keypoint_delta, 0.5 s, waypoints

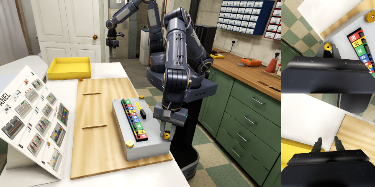R -194 361 1330, 1 100 1, 63 0 -78, 42. L 124 434 519, 0 100 0, -91 0 42, 25. Base. Camera 532, 3 45 89, 100 -6 0

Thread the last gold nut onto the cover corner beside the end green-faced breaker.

R398522421489500489506499506 L500500500522500490477500511 B500500500
